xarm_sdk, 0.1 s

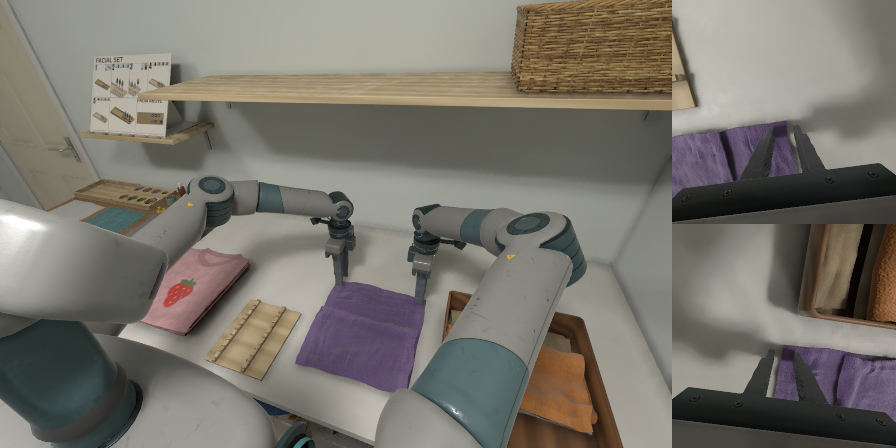R 712 -205 828, -5 0 -100, -100 0 5, 34. L 712 45 828, -5 0 -100, 100 0 -5, 35. Base. Camera 10 -264 1533, 76 34 -54, 37 -93 -7
right.set_servo_cartesian([711.9, -205.1, 827.7, 177.0, 0.2, -89.9])
right.set_gripper_position(229)
left.set_servo_cartesian([711.8, 44.6, 827.5, -177.0, 0.0, 90.1])
left.set_gripper_position(234)
base.move(0.0, 0.0, 0.0)

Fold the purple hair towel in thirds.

right.set_servo_cartesian([707.1, -205.6, 820.5, 176.9, 0.3, -89.9])
right.set_gripper_position(249)
left.set_servo_cartesian([707.9, 44.0, 820.4, -177.4, 0.0, 90.1])
left.set_gripper_position(254)
